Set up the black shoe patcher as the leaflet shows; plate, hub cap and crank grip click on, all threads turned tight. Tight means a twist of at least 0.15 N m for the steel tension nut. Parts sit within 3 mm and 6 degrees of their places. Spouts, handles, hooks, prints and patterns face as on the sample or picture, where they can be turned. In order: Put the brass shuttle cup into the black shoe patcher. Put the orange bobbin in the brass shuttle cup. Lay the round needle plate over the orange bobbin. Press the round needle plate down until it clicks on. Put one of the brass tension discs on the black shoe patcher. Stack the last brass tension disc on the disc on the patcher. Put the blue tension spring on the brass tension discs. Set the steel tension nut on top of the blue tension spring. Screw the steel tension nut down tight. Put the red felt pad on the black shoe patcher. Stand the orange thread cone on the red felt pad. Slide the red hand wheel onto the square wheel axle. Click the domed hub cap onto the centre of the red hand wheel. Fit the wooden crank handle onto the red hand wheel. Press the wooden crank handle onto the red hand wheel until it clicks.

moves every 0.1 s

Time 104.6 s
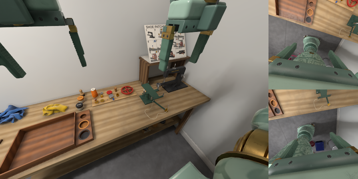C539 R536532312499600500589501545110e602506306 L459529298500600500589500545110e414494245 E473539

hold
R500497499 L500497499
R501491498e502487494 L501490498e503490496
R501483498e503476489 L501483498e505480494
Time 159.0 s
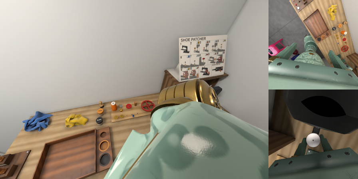C542 R611649368520596520570500429045e591599285 L421528267500600500550500586110e420491197 E440542

hold
hold
hold
hold
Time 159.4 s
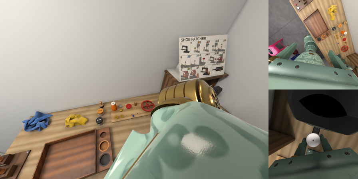C542 R611649368520596519570499429045e591599285 L421528267500600500550500586110e420491197 E440542

hold
R500494499
R500488499
R500486499
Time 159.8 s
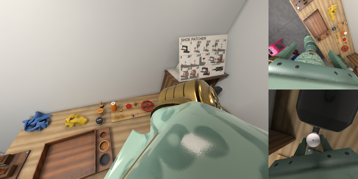C542 R611646367520596519570500429045e592598285 L421528267500600500550500586110e420491197 E440542

R500488500
R500493500
hold
R500499500
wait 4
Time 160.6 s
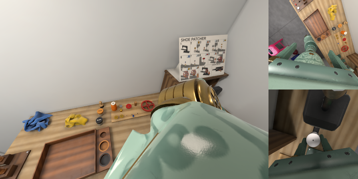C542 R611643368520596519570499429045e593597285 L421528267500600500550500586110e420491197 E440542

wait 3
R500501500
R500503500501500499500
R500505500502500498500
R500505500502500498500
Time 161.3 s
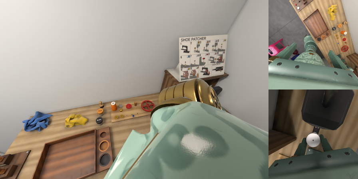C542 R611645368521596520570499429045e592598284 L421528267500600500550500586110e420491197 E440542

R500505499501500498500
R500505499501500499500
R500505500
R500505500
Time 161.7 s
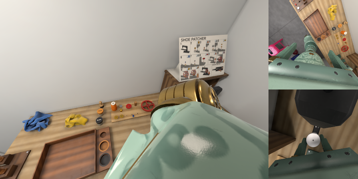C542 R611647368523595522570499429045e591599283 L421528267500600500550500586110e420491197 E440542

R500505500
R500505499
R500504499
R500504500
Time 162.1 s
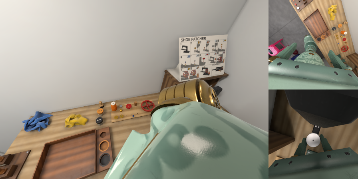C542 R611650367523595522570499429045e590600283 L421528267500600500550500586110e420491197 E440542

R500505500
R500505500
R500506499
R500508499
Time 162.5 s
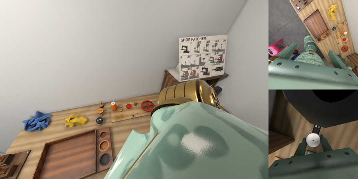C542 R611651368524595522570499429045e590600283 L421528267500600500550500586110e420491197 E440542

R501500501500500500500
R500500500
hold
hold
